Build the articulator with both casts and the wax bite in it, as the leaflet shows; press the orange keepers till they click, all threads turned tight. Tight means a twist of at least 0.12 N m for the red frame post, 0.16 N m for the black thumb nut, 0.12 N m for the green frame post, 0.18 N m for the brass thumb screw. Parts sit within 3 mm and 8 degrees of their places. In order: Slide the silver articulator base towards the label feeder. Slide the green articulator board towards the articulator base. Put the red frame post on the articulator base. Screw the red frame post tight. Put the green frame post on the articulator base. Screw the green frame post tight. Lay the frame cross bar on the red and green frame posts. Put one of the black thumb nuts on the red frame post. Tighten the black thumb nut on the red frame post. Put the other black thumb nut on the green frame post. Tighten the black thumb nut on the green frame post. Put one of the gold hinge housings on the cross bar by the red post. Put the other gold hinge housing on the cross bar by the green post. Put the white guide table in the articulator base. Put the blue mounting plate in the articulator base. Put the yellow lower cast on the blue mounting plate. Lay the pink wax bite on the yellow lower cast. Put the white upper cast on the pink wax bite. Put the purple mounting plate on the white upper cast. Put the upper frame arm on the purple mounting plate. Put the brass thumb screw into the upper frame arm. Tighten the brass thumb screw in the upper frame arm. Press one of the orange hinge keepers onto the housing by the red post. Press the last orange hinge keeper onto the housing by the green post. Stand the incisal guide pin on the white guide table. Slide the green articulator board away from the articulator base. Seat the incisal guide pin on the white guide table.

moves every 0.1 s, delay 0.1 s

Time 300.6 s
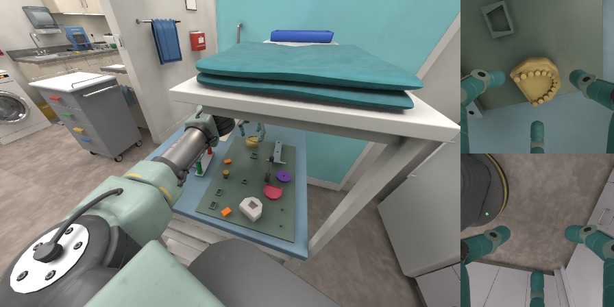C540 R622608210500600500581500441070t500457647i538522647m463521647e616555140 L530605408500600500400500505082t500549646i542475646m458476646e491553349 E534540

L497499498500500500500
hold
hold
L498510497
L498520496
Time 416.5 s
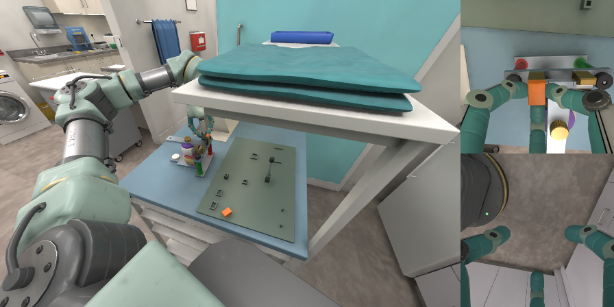C540 R622609211500600500581500441070t500457647i538522647m463521647e617554141 L476588381505600498527497404017t500517646i516491645m488494644e416541342 E534540

L499508500t500487493i487513491m508506495
L499509500t500486493i485514490m510507494
L499509500
Li486514491m509506495
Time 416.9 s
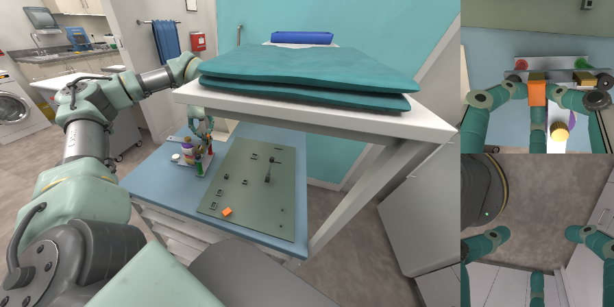C540 R623609211500600500581500441070t500457647i538522647m463521647e617554141 L476589382506600499527497404016t500517645i515491645m488494644e416541343 E534540

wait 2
L499504499
L499500499t500489495i489510494m507504497
Lt500496498i496504498m502502499
L499500499t500501500i501500500m499500500
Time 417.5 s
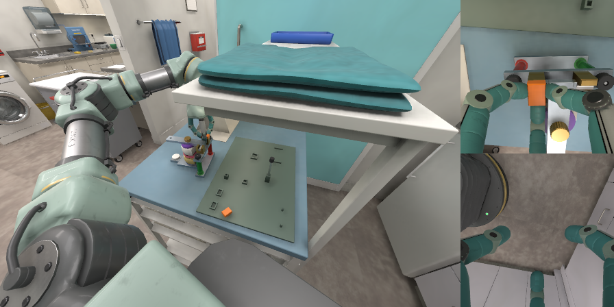C540 R623609211500600500581500441070t500457647i538522647m463521647e617554141 L476589381506600498527497404016t500517645i516491645m488494644e416541342 E534540

Lt500502500i502499500m498499500
Lt500503500i502499500m498499500
Lm498499500
hold
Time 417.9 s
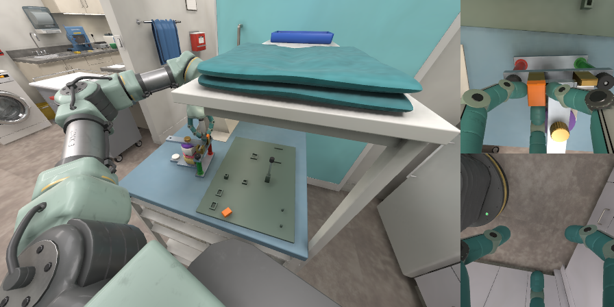C540 R622609211500600500581500441070t500457647i538522647m463521647e617554141 L476589381505600498527497404022t500520645i518489645m486493644e416541342 E534540

hold
L500497499
L500490499
L501481497499500500500t500502500i503499500m497498500
L509476486494501500500t500504501i504498501m495496502
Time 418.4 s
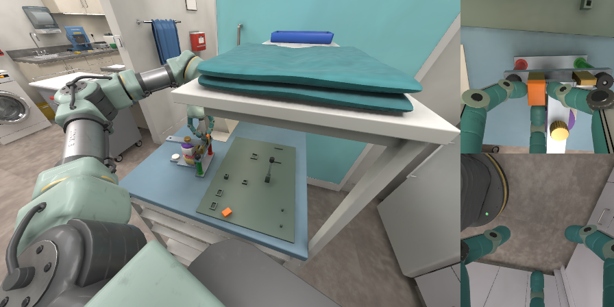C540 R622609210500600500581500441070t500457647i538522647m463521647e617554140 L476588381505600498527497404023t500521645i518489645m485492644e416541342 E534540

L520478473489502499500t500504501m494496502
L535491459484504497500t500503501
L545506451482504494500m497498501
L544523444483505491500
